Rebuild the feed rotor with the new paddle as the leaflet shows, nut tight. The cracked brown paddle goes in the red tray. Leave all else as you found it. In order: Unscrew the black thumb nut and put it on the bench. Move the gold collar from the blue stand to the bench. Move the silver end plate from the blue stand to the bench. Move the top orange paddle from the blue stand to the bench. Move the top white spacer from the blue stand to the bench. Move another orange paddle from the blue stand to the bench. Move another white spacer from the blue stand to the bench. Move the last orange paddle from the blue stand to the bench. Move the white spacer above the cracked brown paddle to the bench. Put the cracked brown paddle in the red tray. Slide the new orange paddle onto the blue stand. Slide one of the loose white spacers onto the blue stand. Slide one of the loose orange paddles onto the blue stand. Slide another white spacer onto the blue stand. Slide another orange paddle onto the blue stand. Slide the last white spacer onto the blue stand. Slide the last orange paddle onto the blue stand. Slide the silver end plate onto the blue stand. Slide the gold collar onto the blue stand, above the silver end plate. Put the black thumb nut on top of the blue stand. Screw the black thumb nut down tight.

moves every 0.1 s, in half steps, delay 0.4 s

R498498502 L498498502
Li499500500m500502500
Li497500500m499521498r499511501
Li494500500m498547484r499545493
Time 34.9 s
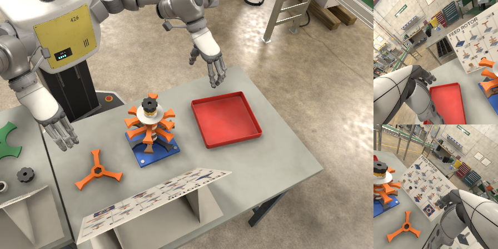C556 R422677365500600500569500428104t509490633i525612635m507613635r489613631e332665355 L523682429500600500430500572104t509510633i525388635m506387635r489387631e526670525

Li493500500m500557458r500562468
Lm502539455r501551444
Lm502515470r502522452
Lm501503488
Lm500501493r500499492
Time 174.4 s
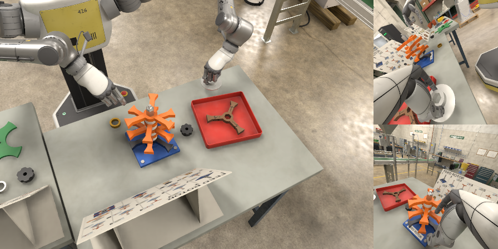C556 R449694409525595519575493434035t513515634i516585636m507547580r489544571e333633395 L534723461500600500565500576024t514479634i516425635m507453570r489455562e533654560

R489590510484472514500e536528483 L447434439498480500500t501478495
R495596507484472514500e544530484 L445434439498480500500t501478495
R499586506486476512500e544532484 L445434439500480500500t501478495e500472445
R499566504489482508500e534528487 L445434439500478500500t501478495
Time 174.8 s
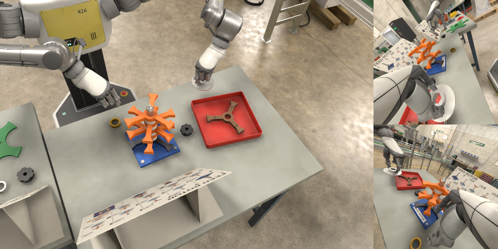C556 R444708413512599512587495450035t513516634i516585636m507547580r489544571e336637393 L524711449500600500554500584024t514479634i516425635m507452568r489454560e534652554

R496538503493488505500 L445436439498478498500t500478495
R496516503 L443438438498480498500t500478495
L442440436498480500500t500478495
L442444434498478500500t500478495
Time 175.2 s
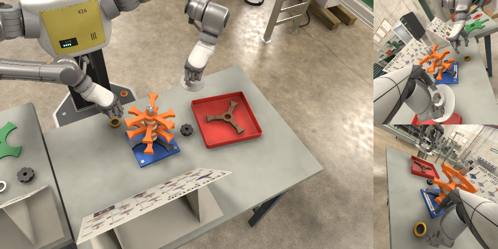C556 R443729414500600501595500469035t513516634i516585636m507547580r489544571e345643390 L512695433500600501539499592025t514479634i516425635m507451568r489454560e534646543

L439454430498478500500t500478495e478466418
L435464427498478500500t500478495e471464413
L435478427498480498500t500478495e469472412
L435492427500482498500t500478495e467480410
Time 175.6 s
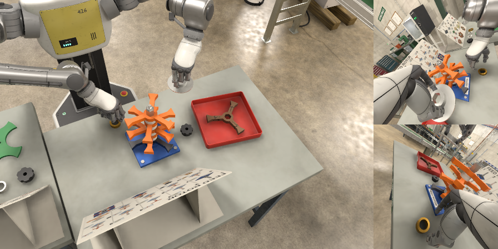C556 R442731414499600500596501472035t513516634i516585636m507547580r489544571e346644389 L500683419500600501524500597025t514479634i516425635m507451568r489454560e532640528

L444506437498486500500t500478495e470490421
L459516455498492500500t500478495
L476514477t500478495
L491506493t500478495
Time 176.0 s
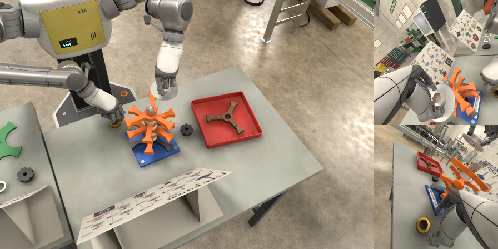C556 R442731414499600500596501472035t513516634i516585636m507547580r489544571e346644389 L488678405500600501510499599025t514479634i516425635m507451568r489454560e525633509

L498502500t499478495
Lt499478495
Lt499478495
Lt499478495
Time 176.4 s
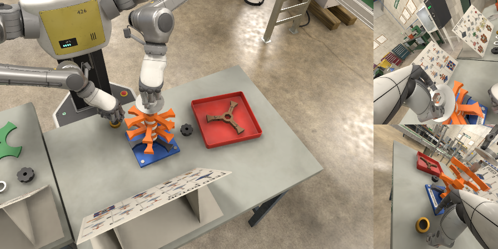C556 R442731414499600500596501472035t513516634i516585636m507547580r489544571e346644389 L480681396500600500505500600025t514479634i516425635m507451568r489454560e522633501

Lt499478495
Lt499478495
Lt499478495
Lt499478495i504521494
Lt499478495
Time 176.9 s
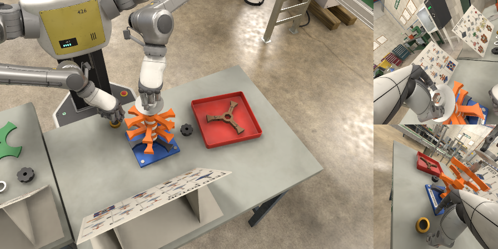C556 R442731414499600500596501472035t513516634i516585636m507547580r489544571e346644389 L481681396500600500505500600025t514479634i516425635m507451568r489454560e523633501

Lt498478495
R500502502 L498498502t499478495
R503516506 L498510502500498500500t499478495
R503532508500500498500 L498522502t499478495
R501540510 L498528502t499478495
R501538510 L496530503t499478495
